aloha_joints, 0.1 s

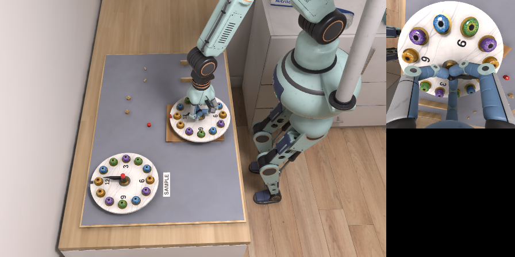R joints -24 31 114 -4 30 36, 405 185 69, 0 1 -100, 99 -16 0, 8, tips 0 -11 129, 12 -1 128, -7 10 129. Torso joints 308. Base. Camera 468 1031 1126, -3 -59 -81, -100 4 0
[-0.416, 0.536, 1.992, -0.065, 0.524, 0.631, 0.05, 0.000, -0.011, 0.129, 0.012, -0.001, 0.128, -0.007, 0.010, 0.129, 0.308, 0.000, 0.000, 0.000]

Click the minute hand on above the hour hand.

[-0.418, 0.534, 1.988, -0.063, 0.529, 0.631, 0.11, 0.000, 0.009, 0.113, -0.017, -0.009, 0.102, 0.017, -0.010, 0.101, 0.309, 0.000, 0.000, 0.000]
